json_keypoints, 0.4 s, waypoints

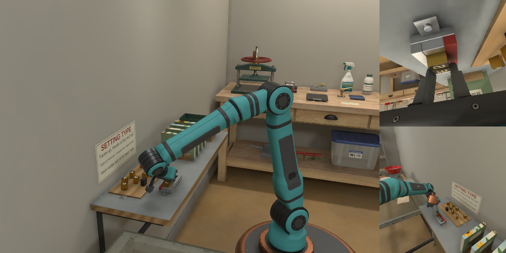R 556 273 45, 4 -73 -68, 100 4 1, 25. Base. Camera 7 1465 738, 34 -88 -33, -93 -36 1
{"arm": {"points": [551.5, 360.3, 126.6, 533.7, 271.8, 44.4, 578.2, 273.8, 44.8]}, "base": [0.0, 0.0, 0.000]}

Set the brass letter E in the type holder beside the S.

{"arm": {"points": [551.9, 364.2, 124.4, 545.9, 276.0, 42.6, 566.4, 277.0, 42.5]}, "base": [-0.4, 0.1, 0.000]}
